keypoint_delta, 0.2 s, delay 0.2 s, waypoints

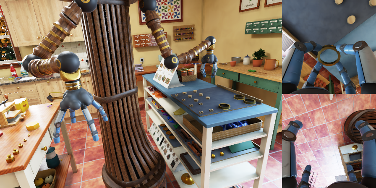R -281 350 632, 0 100 0, 73 0 68, 195, tips 0 -110 179, 109 0 179, 0 109 179, -109 0 179. L 561 368 1428, 0 100 -1, -94 0 -33, 66, tips 0 43 178, 43 0 178, 0 -43 178, -43 0 178. Base. Camera 505, -3 33 94, 100 9 0

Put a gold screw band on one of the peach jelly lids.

R501500500499499500499500501m500500500 L484482616520499494479499512t500493498i489500496m500510497r511500497 B500500499
